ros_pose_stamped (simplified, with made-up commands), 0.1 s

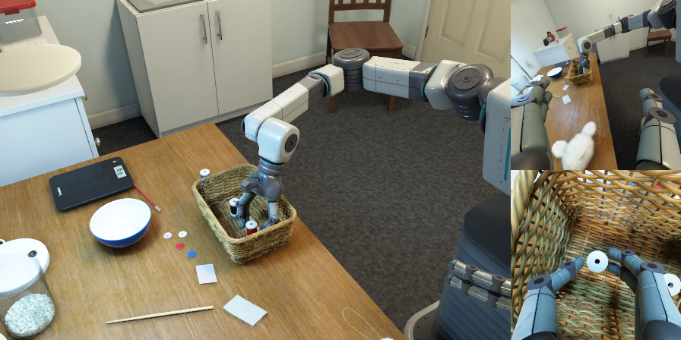R 636 -382 42, 41 15 -90, 34 -94 0, 34, tips 0 -26 146, 12 25 147, -12 25 147. L 491 117 310, 0 -96 -26, -95 8 -29, 126, tips 0 75 145, 12 -74 147, -12 -74 147. Camera 985 351 847, -35 -71 -61, -88 47 -4
right_pose: {position: {x: 0.6365, y: -0.3820, z: 0.0415}, orientation: {x: -0.960, y: -0.168, z: -0.222, w: 0.038}}
right_gripper: {position: 0.0336}
right_thumb: {thumb_x: 0.0000, thumb_y: -0.0259, thumb_z: 0.1456}
right_index: {index_x: 0.0115, index_y: 0.0247, index_z: 0.1472}
right_middle: {middle_x: -0.0115, middle_y: 0.0249, middle_z: 0.1467}
left_pose: {position: {x: 0.4912, y: 0.1168, z: 0.3100}, orientation: {x: 0.468, y: -0.642, z: 0.489, w: 0.359}}
left_gripper: {position: 0.1261}
left_thumb: {thumb_x: 0.0000, thumb_y: 0.0752, thumb_z: 0.1454}
left_index: {index_x: 0.0115, index_y: -0.0741, index_z: 0.1465}
left_middle: {middle_x: -0.0115, middle_y: -0.0741, middle_z: 0.1465}

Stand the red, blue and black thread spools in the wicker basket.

right_pose: {position: {x: 0.6349, y: -0.3908, z: 0.0707}, orientation: {x: -0.960, y: -0.168, z: -0.222, w: 0.038}}
right_gripper: {position: 0.0397}
right_thumb: {thumb_x: 0.0000, thumb_y: -0.0309, thumb_z: 0.1456}
right_index: {index_x: 0.0115, index_y: 0.0297, index_z: 0.1462}
right_middle: {middle_x: -0.0115, middle_y: 0.0299, middle_z: 0.1467}
left_pose: {position: {x: 0.4911, y: 0.1166, z: 0.3101}, orientation: {x: 0.468, y: -0.642, z: 0.490, w: 0.359}}
